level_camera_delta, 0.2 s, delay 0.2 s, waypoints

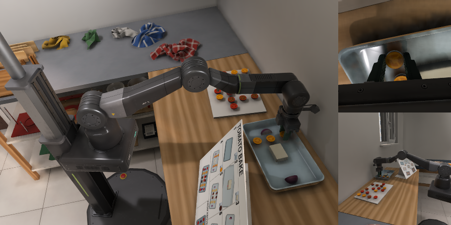R 373 907 713, 0 100 0, 3 0 -100, 32. Base. Camera 938, -9 71 70, 99 13 0

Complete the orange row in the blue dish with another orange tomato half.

R500508500500500500508 B501499500
